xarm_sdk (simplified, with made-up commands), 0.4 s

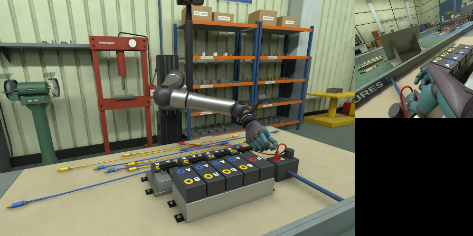R 756 108 933, 69 39 -61, 55 -83 9, 11, tips 17 28 107, 18 65 108, 7 43 74, -10 41 66, -21 39 59. Base. Camera 1193 -436 1212, -90 35 -25, 37 93 -3
arm.set_servo_cartesian([756.2, 108.1, 933.1, 171.7, -51.8, 40.4])
arm.set_gripper_position(102)
arm.move_thumb(16.8, 27.7, 107.0)
arm.move_index(17.6, 65.2, 107.7)
arm.move_middle(6.7, 43.3, 74.4)
arm.move_ring(-9.7, 40.5, 66.3)
arm.move_little(-21.4, 39.2, 59.3)
base.move(0.0, 0.0, 0.0)

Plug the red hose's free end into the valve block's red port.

arm.set_servo_cartesian([685.6, 72.9, 968.2, 172.4, -40.0, 40.4])
arm.set_gripper_position(86)
arm.move_thumb(17.5, 29.0, 106.6)
arm.move_index(17.2, 65.5, 107.9)
arm.move_middle(6.7, 43.3, 74.6)
arm.move_ring(-9.7, 40.6, 66.0)
arm.move_little(-21.3, 39.2, 59.6)
base.move(0.1, 0.0, 0.0)
